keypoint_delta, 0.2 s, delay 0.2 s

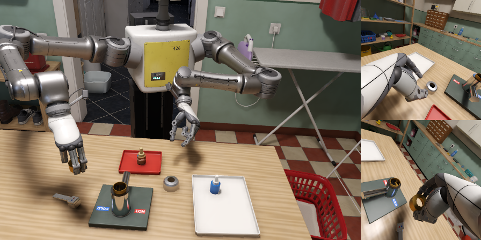R -270 570 663, 0 100 1, 49 1 -87, 42, tips 14 21 134, 26 79 135, 7 79 136, -11 47 60. L 27 633 886, -42 71 -57, -81 -1 59, 20, tips 14 -25 134, 16 -76 135, 7 -47 80, -11 -44 71. Base. Camera 773, 3 52 85, 100 -6 0

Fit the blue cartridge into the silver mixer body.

R500500500507500487493500513t497521495i499489498m500490497r500499500 L544498483537500468556500487t500500500i500500500m500500500r500500500 B500500500
